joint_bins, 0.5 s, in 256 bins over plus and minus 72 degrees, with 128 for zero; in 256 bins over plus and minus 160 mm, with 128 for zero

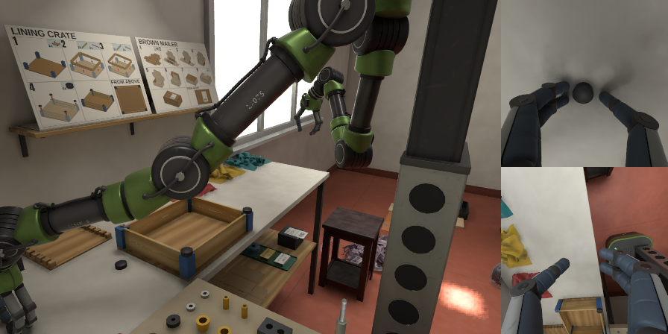R joints 50 4 135 30 -102 153, 376 -473 289, 8 -1 -100, -99 11 -8, 44, tips 0 -31 146, 12 30 146, -12 30 146. L joints 39 38 38 27 -47 133, 589 597 18, -6 -1 -100, 99 11 -6, 43, tips 0 30 145, 12 -30 146, -12 -30 147. Torso joints 679. Base. Camera -120 807 553, 49 -81 -31, -85 -52 2

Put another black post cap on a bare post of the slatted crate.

128 128 128 128 128 128 89 128 128 128 128 128 128 128 128 128 128 128 128 128 128 128 69 128 124 128 128 132 128 128 132 128 128 128 128 128
